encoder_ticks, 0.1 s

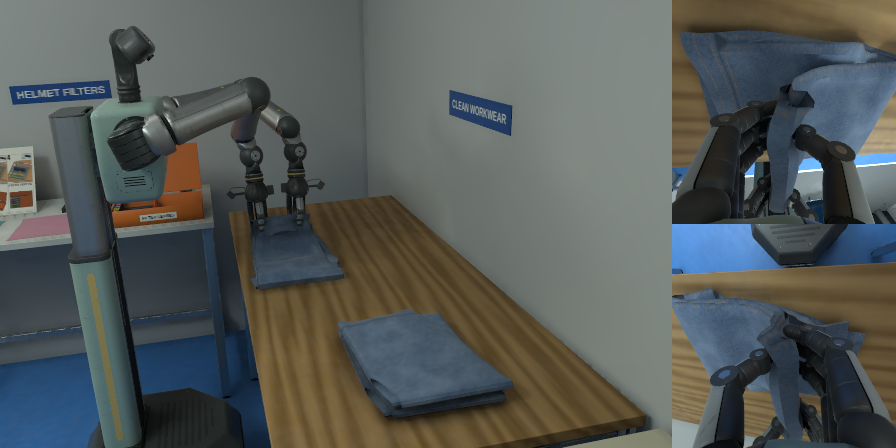R joints 110 -11 -117 101 -67 15 106, 401 50 917, 3 -18 -98, -4 98 -18, 11, tips 0 -13 143, 23 8 145, 0 15 147, -23 10 146. L joints 102 22 -115 96 -60 14 -103, 530 58 918, -4 -17 -98, 4 -98 17, 10, tips 0 10 143, 23 -12 145, 0 -18 147, -23 -12 145. Torso joints 752. Base. Camera 259 -1884 1558, 19 93 -32, 98 -22 -5
3295,1926,718,3200,1283,2219,3258,11,0,-13,143,23,8,145,0,15,147,-23,10,146,3208,2300,738,3137,1371,2206,874,10,0,10,143,23,-12,145,0,-18,147,-23,-12,145,752,0,0,2048

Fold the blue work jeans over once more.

3295,1928,718,3202,1283,2218,3258,0,0,3,135,23,1,142,0,3,142,-23,1,142,3207,2298,739,3135,1371,2207,875,0,0,-5,135,23,-4,142,0,-5,142,-23,-5,143,752,0,0,2048
